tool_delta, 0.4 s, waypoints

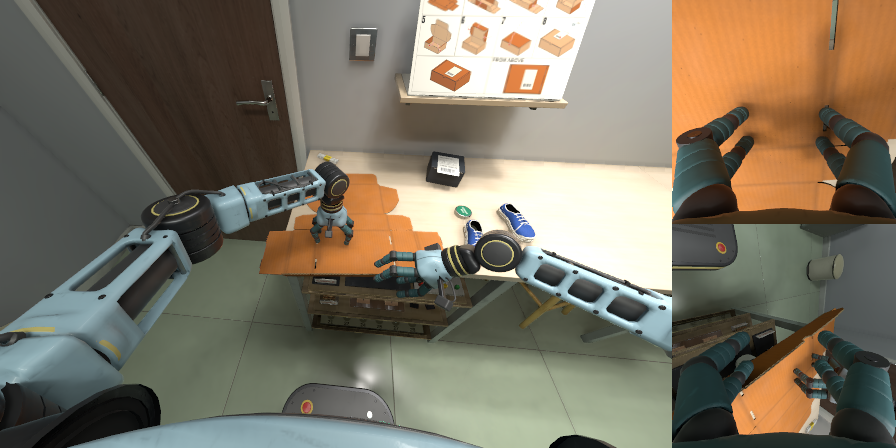R 129 486 242, -71 70 10, -69 -71 12, 70, tips 18 -43 131, 19 43 131, -19 43 131, -19 -44 131. L -11 557 423, 0 100 1, -100 0 10, 72, tips 19 44 131, 19 -44 131, -19 -43 131, -19 45 131. Base. Camera 573, 0 76 65, 100 0 0

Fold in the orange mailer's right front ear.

R511463470464488503501t500500500i500500500m500500500r500501500 L502501508500502499485t500502500i500507501m500500500r500492501 B500500500
